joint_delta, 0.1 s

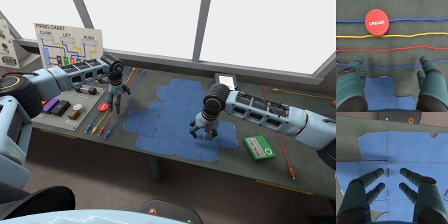R joints 75 31 -89 101 76 -85 -23, 444 -68 60, 0 2 -100, -6 100 2, 31, tips 18 -24 131, 19 24 131, -19 24 131, -19 -24 131. L joints 83 48 -98 72 -98 79 22, 559 357 54, 1 13 -99, 100 -6 1, 112, tips 19 66 131, 19 -66 131, -19 -66 131, -19 66 131. Torso joints 666. Base. Head 11 52. Camera 129 17 579, 61 12 -79, 20 -98 0

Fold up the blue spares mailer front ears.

R456635530602519585468501t500500500i500500500m500500500r500500500 L495565506610495462452479t500489500i500513500m500512500r500487500
